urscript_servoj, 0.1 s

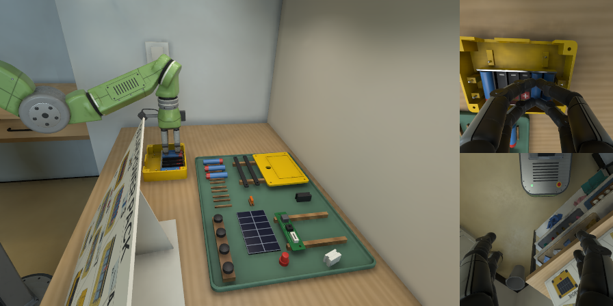R joints -20 -45 92 71 106 164 36, 376 -93 962, 0 0 -100, 0 100 0, 126, tips 18 -74 147, 18 74 147, -18 74 147, -18 -74 147. L joints 61 1 30 79 124 143 17, 282 566 837, 0 0 -100, -70 71 0, 0, tips 19 6 145, 18 -8 146, -18 -7 146, -18 5 146. Torso joints 722. Base. Camera 815 51 1237, -45 75 -49, 84 54 5
servoj([-0.3428, -0.7884, 1.6119, 1.2354, 1.8511, 2.8559, 0.6230]) # right
rq_move(0) # right
set_thumb([0.018, -0.074, 0.147]) # right
set_index([0.018, 0.074, 0.147]) # right
set_middle([-0.018, 0.074, 0.147]) # right
set_ring([-0.018, -0.074, 0.147]) # right
servoj([1.0696, 0.0256, 0.5238, 1.3747, 2.1599, 2.4955, 0.2988]) # left
rq_move(255) # left
set_thumb([0.019, 0.006, 0.145]) # left
set_index([0.018, -0.008, 0.146]) # left
set_middle([-0.018, -0.007, 0.146]) # left
set_ring([-0.018, 0.005, 0.146]) # left
set_torso([0.722])
set_base([0.000, 0.000, 0.0000])

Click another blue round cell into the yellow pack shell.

servoj([-0.3470, -0.7839, 1.6171, 1.2251, 1.8472, 2.8587, 0.6240]) # right
servoj([1.0713, 0.0327, 0.4907, 1.3800, 2.1959, 2.4508, 0.3306]) # left
set_thumb([0.019, 0.002, 0.144]) # left
set_index([0.018, 0.001, 0.143]) # left
set_middle([-0.018, 0.000, 0.143]) # left
set_ring([-0.018, -0.002, 0.143]) # left
set_base([0.000, 0.000, -0.0001])
